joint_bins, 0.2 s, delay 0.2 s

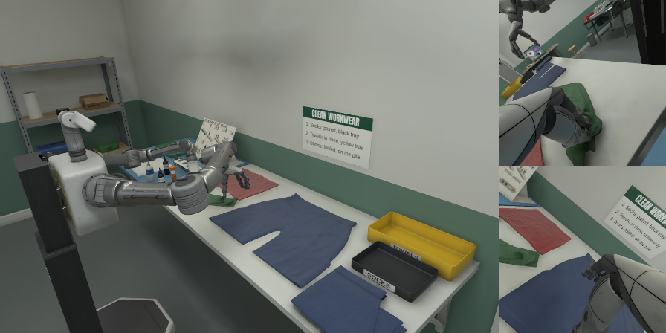R joints 66 88 -55 112 -102 64 -139, 580 -324 192, 0 0 -100, 100 8 0, 104, tips 9 -10 133, 25 111 135, 6 113 135, -12 113 132. L joints 54 44 -40 86 101 -87 -64, 644 182 19, 0 0 -100, 32 95 0, 0, tips 17 -40 136, 26 -55 136, 6 -54 135, -11 -51 132. Torso joints 632. Base. Camera -167 -1429 851, 56 73 -38, 78 -63 -6

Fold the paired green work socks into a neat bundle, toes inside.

128 128 128 128 128 128 128 255 128 128 128 128 128 128 128 128 128 128 128 128 130 129 128 132 127 127 133 0 128 128 128 128 128 128 128 128 128 128 128 128 128 128 128 128
